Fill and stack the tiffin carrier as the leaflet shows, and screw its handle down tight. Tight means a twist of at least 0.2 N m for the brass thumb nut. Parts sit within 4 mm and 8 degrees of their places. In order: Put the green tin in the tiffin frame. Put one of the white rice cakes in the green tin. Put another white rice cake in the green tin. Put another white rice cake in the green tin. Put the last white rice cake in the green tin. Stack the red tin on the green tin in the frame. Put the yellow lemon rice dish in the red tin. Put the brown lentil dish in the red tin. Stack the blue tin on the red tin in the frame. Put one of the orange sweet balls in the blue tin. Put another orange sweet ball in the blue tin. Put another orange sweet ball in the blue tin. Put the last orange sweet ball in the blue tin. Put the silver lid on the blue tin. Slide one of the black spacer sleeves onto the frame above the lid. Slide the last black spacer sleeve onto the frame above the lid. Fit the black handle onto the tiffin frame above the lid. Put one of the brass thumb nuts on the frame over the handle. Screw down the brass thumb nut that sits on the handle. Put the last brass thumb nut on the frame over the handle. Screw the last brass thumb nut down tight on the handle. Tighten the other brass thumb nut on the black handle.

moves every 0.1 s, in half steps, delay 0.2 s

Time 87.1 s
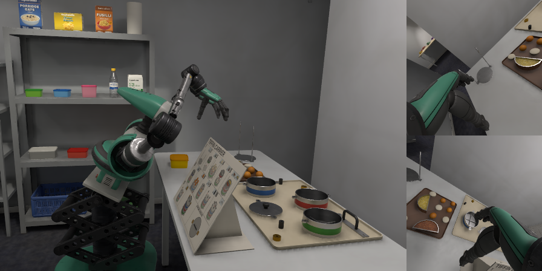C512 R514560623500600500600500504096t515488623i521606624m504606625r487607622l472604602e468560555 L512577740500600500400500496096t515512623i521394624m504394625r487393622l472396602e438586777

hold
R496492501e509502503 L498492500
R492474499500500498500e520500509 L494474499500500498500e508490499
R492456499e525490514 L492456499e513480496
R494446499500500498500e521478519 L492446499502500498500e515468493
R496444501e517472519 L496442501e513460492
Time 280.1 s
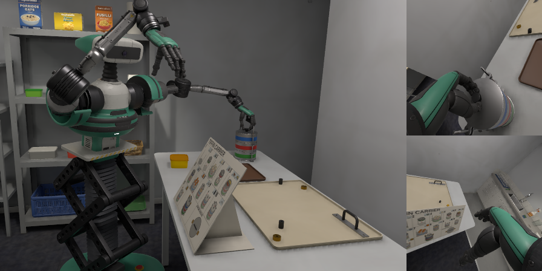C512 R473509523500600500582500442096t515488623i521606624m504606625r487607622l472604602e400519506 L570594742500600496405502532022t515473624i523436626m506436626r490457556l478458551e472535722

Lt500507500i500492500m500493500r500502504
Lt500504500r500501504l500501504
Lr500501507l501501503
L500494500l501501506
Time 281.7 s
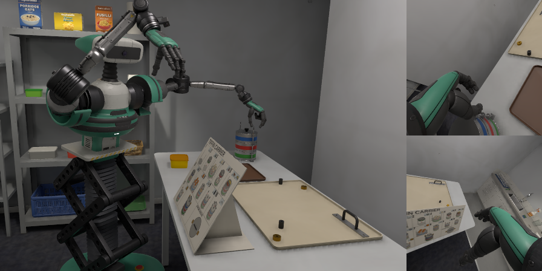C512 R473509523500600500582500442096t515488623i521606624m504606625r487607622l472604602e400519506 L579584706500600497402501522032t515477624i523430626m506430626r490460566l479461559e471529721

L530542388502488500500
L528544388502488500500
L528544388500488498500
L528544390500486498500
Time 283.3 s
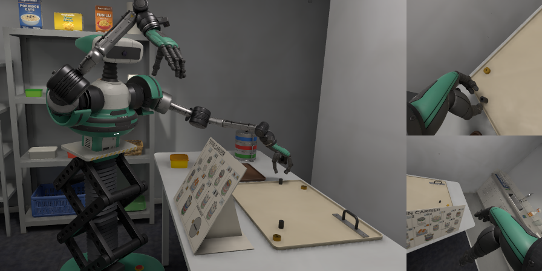C512 R473509523500600500582500442096t515488623i521606624m504606625r487607622l472604602e400519506 L598623629499600498400499496032t515477624i523430626m506430626r490460566l479461559e499568672

hold
hold
L501514504
L503530504t500498500i500504500m500504500
L502534502t500495500i500507500m500506500
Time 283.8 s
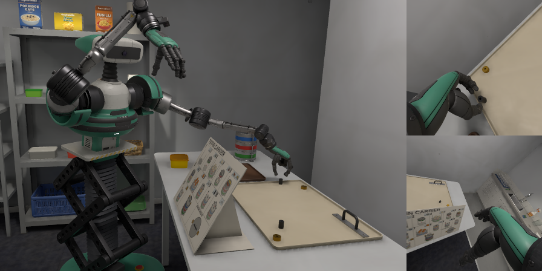C512 R473509523500600500582500442096t515488623i521606624m504606625r487607622l472604602e400519506 L598625629500600498400500496032t515477624i523430626m506430626r490460566l479461559e499569672

L500526500i500507500m500506500
L500516500t500495500i500507499m500506499
L500510500t500496500i500507499m500506499
Lt500496500i500506500m500506500
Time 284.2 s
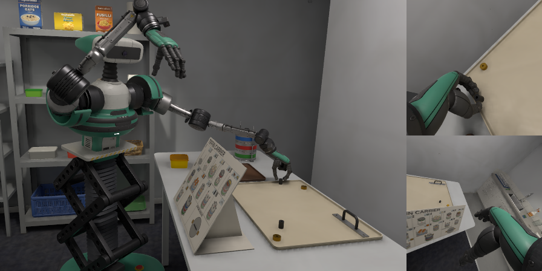C512 R473509523500600500582500442096t515488623i521606624m504606625r487607622l472604602e400519506 L598632629499600498400499496021t515472624i523437626m506436626r490460566l479461559e499571669

Lt500495500i500504500m500505500
Lt500500499i500499500m500505500
Lt500496499i500503499m500502499
Lt501488497i499507498m500504498r500500498l500500499
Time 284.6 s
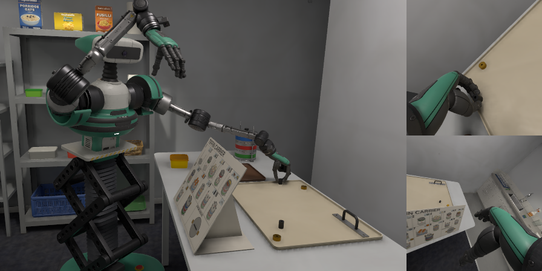C512 R473509523500600500582500442096t515488623i521606624m504606625r487607622l472604602e400519506 L598633629500600498400500496012t515469625i524442626m506442626r490460566l479461559e499571669

Lt501484496i499508498m499505497r500500497l500500497
L500494502r500500497
L499470504t501485495i498509497m500507497r500500497l501499497
L497442509r500500497
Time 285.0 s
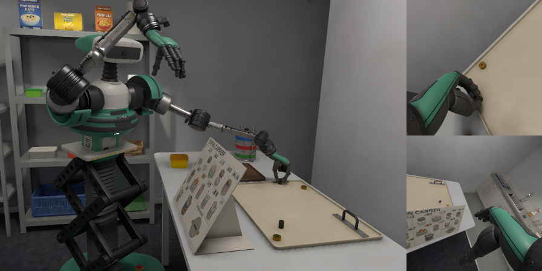C512 R473509523500600500582500442096t515488623i521606624m504606625r487607622l472604602e400519506 L598633629500600498400500496010t515467624i524442626m506443625r490460564l479461558e499571669

L492420528r500500497l501499498
L486410549t501485495i498509497m499508496r500500497l500500498e495470568
L480412572t501483494i498510496m499509495l500500498e488464585
L474420589500496502500t501481493i497511496m499510495r500499497l500500498
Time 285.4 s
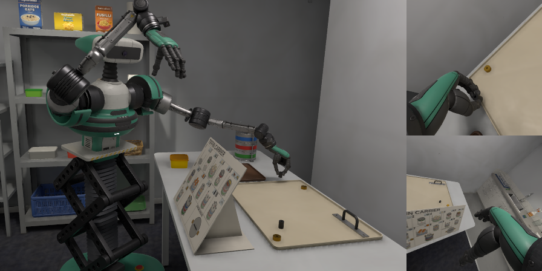C512 R473509523500600500582500442096t515488623i521606624m504606625r487607622l472604602e400519506 L597623632500600498400500496009t515466624i524443626m507443625r490460560l479460555e499569675

L473432596500484502500l500499498
L473438596500470502500
L471444602500458502500r500499499l500499499
L470448609500450502500
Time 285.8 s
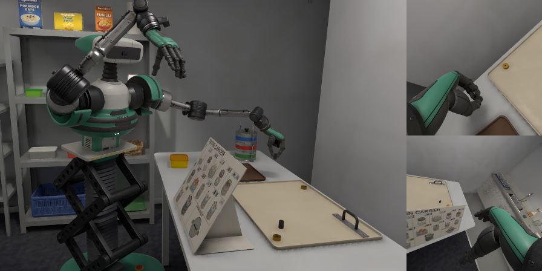C512 R473509523500600500582500442096t515488623i521606624m504606625r487607622l472604602e400519506 L592604652500600499401500488008t515466624i524443626m506444625r490459557l479459552e494559696

L468452613500450502500
L469452615500452502500r499498499
L467456617500458502500
L467458617500462502500
